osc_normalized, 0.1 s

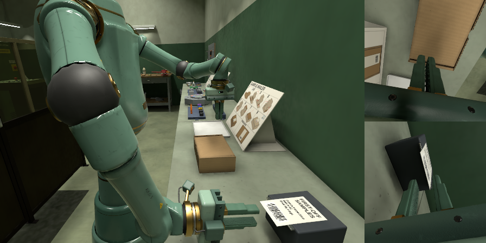R 450 -409 77, 99 13 -9, 9 0 100, 24. L 446 38 175, 0 0 -100, -100 -6 0, 4. Base. Camera 314 -765 419, -3 95 -31, 100 2 -3

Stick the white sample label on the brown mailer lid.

[0.082, 0.010, 0.006, 0.000, 0.000, 0.000, 0.56, 0.000, 0.000, 0.000, 0.000, 0.000, 0.000, 0.88, 0.000, 0.000, 0.000]
